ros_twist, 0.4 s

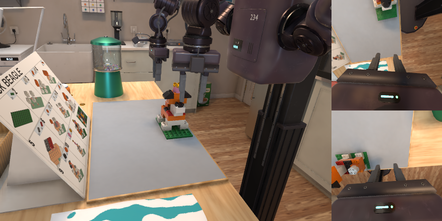R 395 -188 156, 0 0 -100, 0 -100 0, 38. L 392 185 205, 0 -1 -100, -97 26 0, 38. Base. Camera 614 698 410, -26 -87 -41, -96 27 5

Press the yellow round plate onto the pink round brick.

right_twist: {linear: {x: 0.000, y: 0.000, z: 0.000}, angular: {x: 0.00, y: 0.00, z: 0.00}}
right_gripper: {position: 0.038}
left_twist: {linear: {x: 0.002, y: 0.011, z: -0.014}, angular: {x: 0.00, y: 0.00, z: 0.00}}
left_gripper: {position: 0.038}
cmd_vel: {linear: {x: 0.000, y: 0.000}, angular: {z: 0.000}}
